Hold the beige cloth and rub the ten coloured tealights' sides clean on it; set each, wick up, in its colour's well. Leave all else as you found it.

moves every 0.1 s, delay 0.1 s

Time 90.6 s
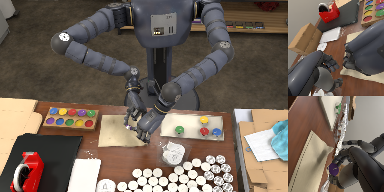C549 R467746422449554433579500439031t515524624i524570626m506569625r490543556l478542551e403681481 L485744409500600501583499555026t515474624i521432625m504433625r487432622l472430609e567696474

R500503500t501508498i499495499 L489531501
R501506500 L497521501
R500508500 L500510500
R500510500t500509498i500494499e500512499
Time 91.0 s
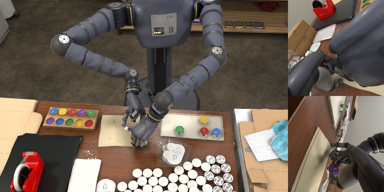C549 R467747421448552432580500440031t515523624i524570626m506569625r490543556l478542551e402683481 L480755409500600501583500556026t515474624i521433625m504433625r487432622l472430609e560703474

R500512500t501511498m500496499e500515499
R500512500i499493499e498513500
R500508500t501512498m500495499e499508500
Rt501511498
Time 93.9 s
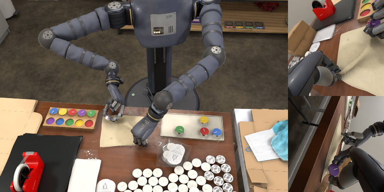C549 R447752437449552432580500440032t514522624i524569625m506569625r490542560l479540554e381694505 L480755410500600500583500555000t514463626i521448626m503448626r487453621l472451610e560703474

R545503465r500500498l501501498e542502450
R539505471t501508499e537501461
R508503495t501507499m500497499
R474501521t501508499
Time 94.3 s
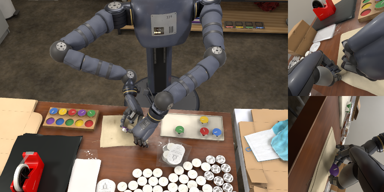C549 R466753423448552432580501439031t515523624i524569625m506569625r490542559l479541554e399694483 L480755409500600500583500556000t514463625i521448626m503448626r487453621l472451610e560703474

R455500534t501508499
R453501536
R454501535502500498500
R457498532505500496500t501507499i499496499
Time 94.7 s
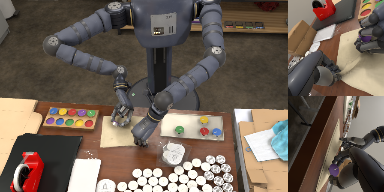C549 R451753434448552432580500440031t514523625i524569625m506569625r490542559l479541553e385695499 L480755409500600500583500555000t514463625i521448626m503448626r487453621l472451610e560703474

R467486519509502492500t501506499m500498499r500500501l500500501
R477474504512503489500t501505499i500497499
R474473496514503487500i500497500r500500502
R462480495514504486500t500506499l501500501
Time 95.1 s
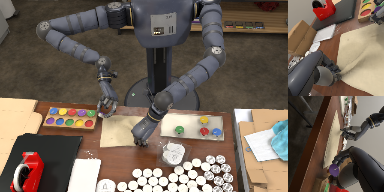C549 R436748443453565440578499438032t515522625i524568625m506569625r490542560l478541554e373693524 L480755409500600500583500555000t514463625i521448626m503448626r487453621l472451610e560703474

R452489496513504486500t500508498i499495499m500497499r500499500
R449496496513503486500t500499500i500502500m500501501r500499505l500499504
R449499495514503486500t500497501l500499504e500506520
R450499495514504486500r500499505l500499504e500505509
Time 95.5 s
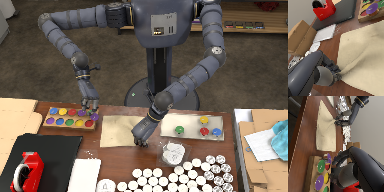C549 R418743441466584457575496433023t515529623i523565625m506567624r490541561l479540556e370695541 L480755409500600500583500555000t514463625i521448626m503448626r487453621l472451610e560703474

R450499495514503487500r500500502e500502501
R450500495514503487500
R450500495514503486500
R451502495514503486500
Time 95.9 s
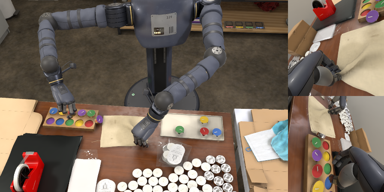C549 R396743439482596478570496429029t515525625i524568625m506569625r490540566l478539559e370696543 L480755409500600500583500555000t514463625i521448626m503448626r487453621l472451610e560703474

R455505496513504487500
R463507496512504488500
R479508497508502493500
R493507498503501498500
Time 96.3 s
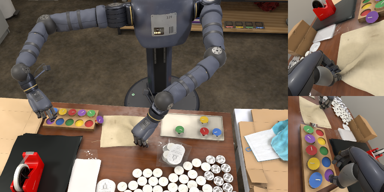C549 R378745438501600497566497425029t515525625i524568625m506569625r490540566l478539560e371693533 L480755409500600500583500555000t514463625i521448626m503448626r487453621l472451610e560703474

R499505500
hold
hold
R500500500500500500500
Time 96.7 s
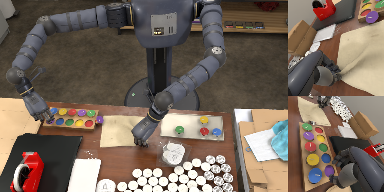C549 R376747438503600500565498424029t515525625i524568625m506569625r490540566l478539560e371692530 L480755409500600500583500555000t514463625i521448626m503448626r487453621l472451610e560703474

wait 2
R508494499499503503500t500496500i500504500m500504500
R517489499499506507500t500491500i500510500m500510500
R528490499498510511500t500491500
R536495499498512513500
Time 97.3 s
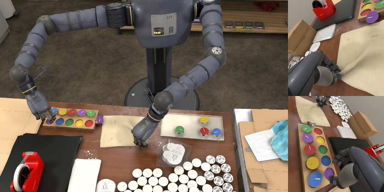C549 R379744438498600499562500422036t515521625i524573625m506573625r490540566l478539560e371693533 L480755409500600500583500555000t514463625i521448626m503448626r487453621l472451610e560703474

R542498498497512514500
R546500498497513514500
R548501497497513513500
R547501497497513513500
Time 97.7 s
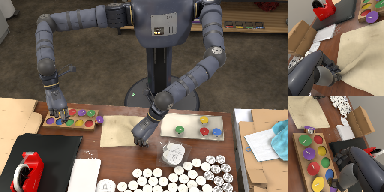C549 R396743437478597497546508412048t515515625i524578625m506578625r490540566l478539560e371693535 L480755409500600500583500555000t514463625i521448626m503448626r487453621l472451610e560703474

R546501497497513514500e508486462 Le500501500
R547500497497513514500
R546499496497514514500
R546503497498514513500
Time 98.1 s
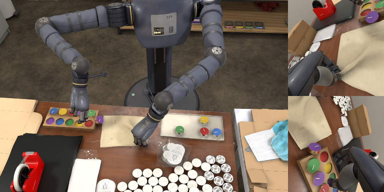C549 R415743437458591499526511404048t515515625i524578625m506579625r490540566l478539560e374688519 L480755409500600500583500555000t514463625i521448626m503448626r487453621l472451610e560703474

R542506497497513513500
R535510498497512513500e540492443
R524515498498510511500e537497455
R513517498498508509500
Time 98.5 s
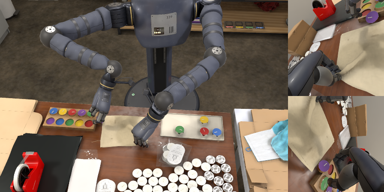C549 R432745436441581504505509401048t515515625i524578625m506579625r490540566l478539560e389683493 L480755409500600500583500555000t514463625i521448626m503448626r487453621l472451610e560703474

R505512499499505505500
hold
hold
hold
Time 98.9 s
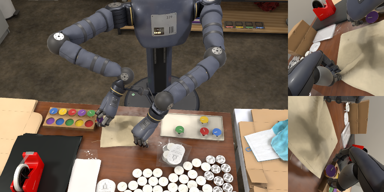C549 R436750436435575508496507400048t515515625i524578625m506579625r490540566l478539560e397684485 L480755409500600500583500555000t514463625i521448626m503448626r487453621l472451610e560703474

hold
R495506501t500507500i500495500m500495500
R491510502499499499500
R493509502t500507500i500495500m500495500
Rt500505500i500495500m500495500
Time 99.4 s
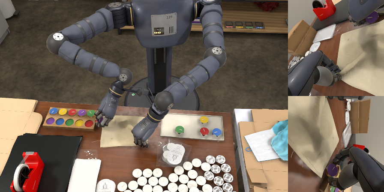C549 R434752436435576507497507400040t515520625i524575625m506575625r490540566l478539560e395685487 L480755409500600500583500555000t514463625i521448626m503448626r487453621l472451610e560703474

Rt500501500i500499500m500499500
Rt501506499i500497500m500497499r500500499l501500499
R499500500t501512497i499494499m500495498r500500497l501500497
Rt502517496i499491498m500493498
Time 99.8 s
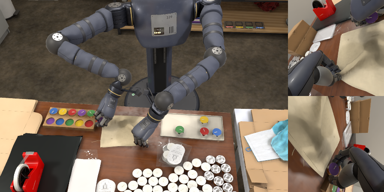C549 R433753437436576507498507400034t515523625i524572626m506571625r490540566l479539559e395685487 L480755409500600500583500555000t514463625i521448626m503448626r487453621l472451610e560703474

Rt501515496r500500497l501500497
R500499499t501515496i499490498m500492498r500500497l501500497
R501494499500499499500m500493498
R499489500501497497500i499491498r500500497l500500498
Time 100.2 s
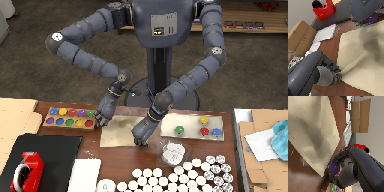C549 R433753437436576507498507400030t515526624i524571625m506570625r490540562l479539556e395685487 L480755409500600500583500555000t514463625i521448626m503448626r487453621l472451610e560703474

R491484501501494494500t501514497m500494499r500500497l500500498
R482481502502491491500t501513497i499492498
R473484502503490489500t501512497m500495498r500501497l500501498
R467490501503489488500t501511498i499494499
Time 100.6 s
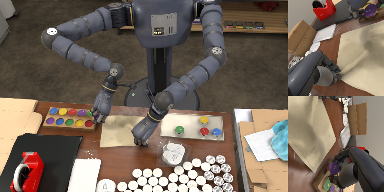C549 R430746437442581503507509401030t515525624i524571625m506570625r490540559l479539553e387684496 L480755409500600500583500555000t514463625i521448626m503448626r487453621l472451610e560703474

R462495501503488487500t501510498m500496499
R458497502503488487500m500497499r499501499l500501499
R456498502503488488500t501510498
R456498501503488488500t501509498r500502499
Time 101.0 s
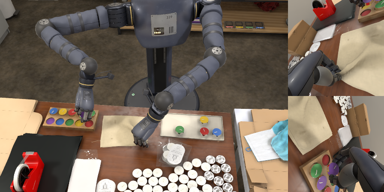C549 R414744437458591499525511404031t515525624i524571625m506570625r490541557l479540551e374689520 L480755409500600500583500555000t514463625i521448626m503448626r487453621l472451610e560703474

R457498501503488488500l500501500
R456498501503487488500
R456499501503487488500
R457499501502488488500t501510498
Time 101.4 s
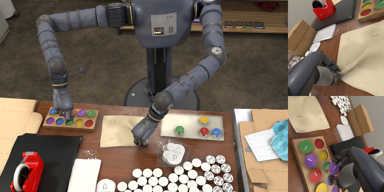C549 R396743437475597497544509411031t515525624i524571625m506570625r490543556l478542551e371693534 L480755409500600500583500555000t514463625i521448626m503448626r487453621l472451610e560703474

R461501501502488488500
R466504501503488489500
R477508500502490491500
R487511500502493493500
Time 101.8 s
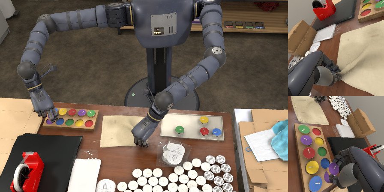C549 R379744438493600498560503420031t515525624i524571625m506570625r490543556l478542551e371693534 L480755409500600500583500555000t514463625i521448626m503448626r487453621l472451610e560703474

R494508500
R498503500500499499500
hold
hold
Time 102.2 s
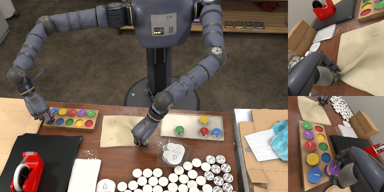C549 R376747438500600500565500424031t515525624i524571625m506570625r490543556l478542551e371692531 L480755409500600500583500555000t514463625i521448626m503448626r487453621l472451610e560703474

hold
R500504500500500499500 Lt503479493i499511496m501504497r500498500l500498500
R499507500500500497500 Lt502492497i500501499m501496499r500491501l499493501
R499508500 L500501500t501506499i501489500m500488500r500484501l499483500
R500507500 Lt501511499i501486500m500488499r500481501l500483500
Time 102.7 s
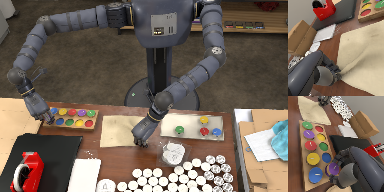C549 R376748438502600499565498424031t515525624i524571625m506570625r490543556l478542551e371692531 L480755409500600500583500555001t514462625i520447626m504446626r487450622l472449610e560703474

R500505500 Lt501513499i500481500m500488500r500488499l501489499
R500504500 Lt500510500i500487499m500494500r500494499l501493499
Lt500504500i500491498
Lt500500501i500495499
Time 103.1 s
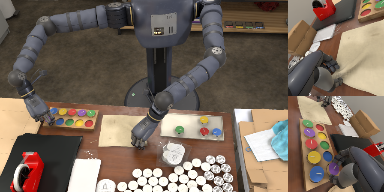C549 R376751438503600500565498424031t515525624i524571625m506570625r490543556l478542551e371693530 L480755409500600501583500555027t515474624i521431625m504433625r487433621l472432609e560703474

Lt500499500i500499500
Lt500494499i500499501m500501500r500502500l500502500
Lt501488497i500504500m500503499
Lt502483495i500507499m500505498
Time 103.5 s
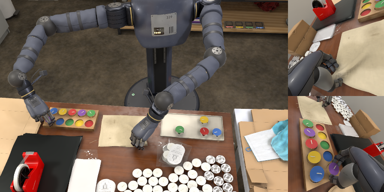C549 R376751438503600500565498424031t515525624i524571625m506570625r490543556l478542551e371693530 L480755409500600501583500555027t515472624i521428625m504433625r487433621l472431609e560703474

Lr500501500l500501500
Lt500494499m500502500r500502500l500502500
Lt499501501i500500501
Rt502509498i499494499 Lt499504502i500499501r500502500l500502500
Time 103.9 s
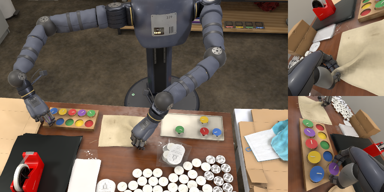C549 R376751438503600500565498424031t515525624i524571625m506570625r490543556l478542551e371693530 L480756409500600501583500555007t516458620i521434624m504437624r487435621l472433609e560703474

Rt501504500i500497500m500499500 Lt499506502i500498501m500499501r500499500l500500501
Rt500499500i500501500m500501500 L501499500t499511503i500496501m500495501r500495500l500496500
Rt500498500i500502500m500502500 L501496500t499516503i500495501m500492501r500492500l500492500
R501500500t500497500i500503500m500503500 L500494500t500514501i500495500m500492500r500493500l500492500
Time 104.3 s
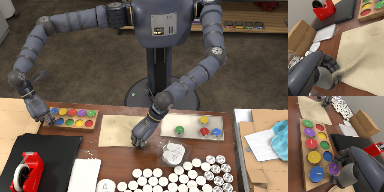C549 R376751438503600500565498424033t515524624i524573626m506571625r490543556l478542551e371693530 L480755409500600501583500555019t515467623i521431625m504434625r487433621l472432609e560703474

R502493500t500496500i500504500m500504500 L500491500t500509500i500497500
R504483500t500491500i500506500m500506500r500499502l500499501 L501488500t500504500
R518479498t500493500i500503500r500498506l500500503 L507482500
R535482495r500499505l500499504 L514478500
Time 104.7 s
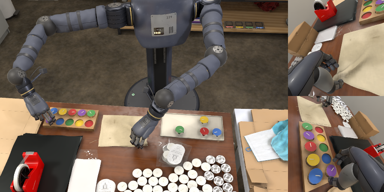C549 R377746438503600500565498424044t515518624i524578626m506576625r490542557l478541552e371693531 L480751409500600500583500555036t515478624i521428625m504428625r487428621l472425610e560701474

R548490493r500499503l501498506 L523478498
R554496492r500500502 L531483498
R556500492l500500502 L536489498e532494501
R556500492500501500500r500500502l500500502 L538492498e533496503
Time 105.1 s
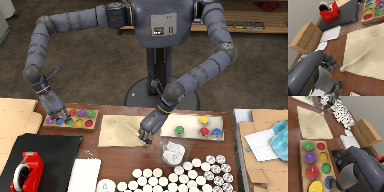C549 R398743435503600500565498424048t515515624i524578626m506578625r490541562l479539558e371692530 L491742409500600500583500556036t515479624i521427625m504428625r487428621l472425610e570698474

R555499493r500500502 L538495498e531498504
R555499493500500500500 L538498499
R555500493r500500502 L539499499
R555500492e510490472 L539498498
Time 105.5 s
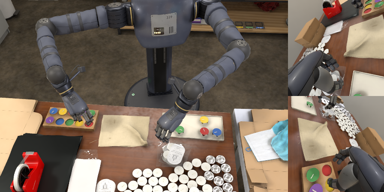C549 R422743432502600500565499424048t515515624i524578626m506578625r490541564l478539559e373691523 L508741409500600500583500555036t515479624i521427625m504428625r487428621l472425610e583697476

R555500492500501500500r500499501 L538498498
R555500492r500499501 L538498498
R555501493 L538498498
R555500493 L538498498e523499510
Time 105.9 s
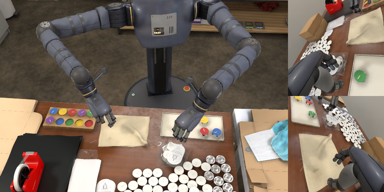C549 R446743429502600500564499423048t515515624i524578626m506578625r490540566l478539559e378687510 L525740408500600500583500555036t515479624i521427625m504428625r487428621l472425610e595698479

R555500493500501500500 L538498498e522499511
R556500493 L539498498e521500511
R556500492 L539498498e519499510
R555500492 L538498498
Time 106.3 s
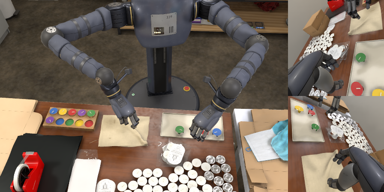C549 R470743426501600500564499423048t515515624i524578626m506578625r490540566l478539559e389683494 L541739407500600500583500555036t515479624i521427625m504428625r487428621l472425610e605698484

R554499492499501500500e537491466 L538497498
R554500493e540492468 L538498498
R555499493e543495470 L538498498
R555500492500500500500e546498472 L538499498
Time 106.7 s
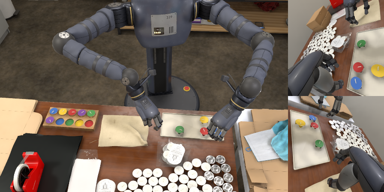C549 R494743423501600500563499422048t515515624i524578626m506578625r490540566l478539559e405680479 L558738407500600500583500555036t515479624i521427625m504428625r487428621l472425610e612698488

R555500492e548498475 L538498498
R555500493500501500500 L538497498
R555500493 L538497499
R554500492 L538498498
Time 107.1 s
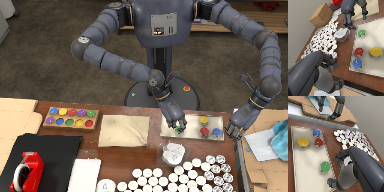C549 R518743420501600501562500422048t515515624i524578626m506578625r490540566l478539559e426679469 L575737406500600500583500555036t515479624i521427625m504428625r487428621l472425610e617698492

R554500492e553502489 L537498498
R555499492e555500493 L536498498
R555502493499501500500 L531497499
R554505493 L523498499
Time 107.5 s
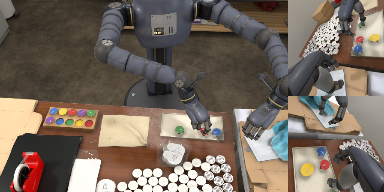C549 R542743417501600501562500422048t515515624i524578626m506578625r490540566l478539559e449680464 L591736406500600500583500555036t515479624i521427625m504428625r487428621l472425610e619698494

R542513495 L513499499
R527519496e529522502
R512516497e515522500 L500499500
R503507499e505514499
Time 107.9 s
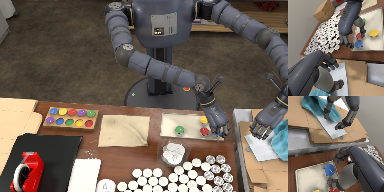C549 R559749416500600501562500421048t515515624i524578626m506578625r490540566l478539559e469687465 L596736406500600500583500555036t515479624i521427625m504428625r487428621l472425610e619697494

R499500499499500500500e500506499
hold
hold
hold
R500507501t500502500i500498500m500499500e500509500 Lt500497500i500501500m500501500r500501500l500501500e500500499
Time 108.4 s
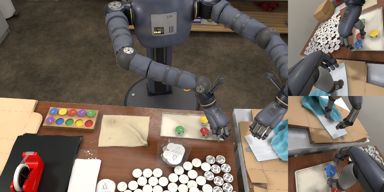C549 R559750415500600500562500421048t515515624i524578626m506578625r490540566l478539559e469691465 L596736406500600500583500555036t515479624i521427625m504428625r487428621l472425610e619697494

R500513501t500505500i500494500m500496500e499517500 Lt500495500i500505500m500505500r500505500l500504500
R499511500t500505500e499516500
R499504499t500505500i500494500m500496500e499510500 Li500501500m501500500l500504500
Rt500504500i499495500m500496500e500506500 Lt501492498i500503499m500501499
